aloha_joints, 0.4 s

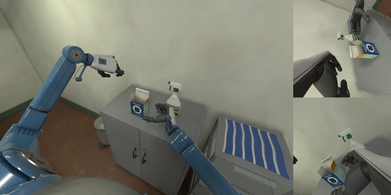R joints 32 12 -61 111 -4 -47 117, 639 281 142, 14 94 -32, 99 -15 0, 110, tips 22 0 177, 30 132 178, 6 132 178, -18 133 173, -39 135 152. L joints 11 58 22 111 76 -75 -61, 686 596 293, 59 29 -76, -51 86 -7, 20, tips 24 -37 155, 24 -96 157, 9 -62 105, -14 -57 94, -31 -55 84. Torso joints 448. Camera 133 46 676, 70 38 -60, 48 -88 0
[0.194, 1.012, 0.387, 1.937, 1.324, -1.313, -1.069, 0.15, 0.024, -0.037, 0.155, 0.024, -0.096, 0.157, 0.009, -0.062, 0.105, -0.014, -0.057, 0.094, -0.031, -0.055, 0.084, 0.555, 0.210, -1.070, 1.939, -0.063, -0.822, 2.035, 0.81, 0.022, 0.000, 0.177, 0.030, 0.132, 0.178, 0.006, 0.132, 0.178, -0.018, 0.133, 0.173, -0.039, 0.135, 0.152, 0.448]

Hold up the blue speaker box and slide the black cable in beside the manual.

[0.194, 1.012, 0.387, 1.937, 1.323, -1.313, -1.069, 0.15, 0.024, -0.037, 0.154, 0.024, -0.095, 0.157, 0.009, -0.062, 0.105, -0.014, -0.057, 0.094, -0.030, -0.056, 0.083, 0.559, 0.219, -1.071, 1.950, -0.051, -0.819, 2.033, 0.81, 0.022, 0.001, 0.177, 0.030, 0.132, 0.178, 0.006, 0.132, 0.178, -0.018, 0.133, 0.173, -0.040, 0.135, 0.152, 0.448]
